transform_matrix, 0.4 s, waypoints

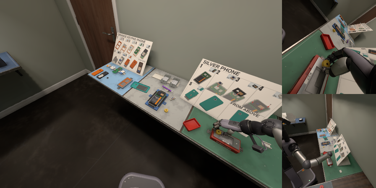R 413 -374 42, -1 -1 -100, 59 81 -1, 17, tips 12 25 104, 18 56 105, 3 53 105, -10 49 102. Base. Camera 129 10 586, 67 11 -73, 15 -99 0
matrix: -0.809 0.588 -0.013 0.413 0.588 0.809 -0.009 -0.374 0.006 -0.015 -1.000 0.042; gripper: 0.017; thumb: 0.012 0.025 0.104; index: 0.018 0.056 0.105; middle: 0.003 0.053 0.105; ring: -0.010 0.049 0.102
base: 0.000 0.000 0.000

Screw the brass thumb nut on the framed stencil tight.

matrix: -0.011 1.000 -0.003 0.411 1.000 0.011 0.003 -0.373 0.003 -0.003 -1.000 0.042; gripper: 0.002; thumb: 0.015 0.042 0.099; index: 0.017 0.045 0.102; middle: 0.003 0.047 0.103
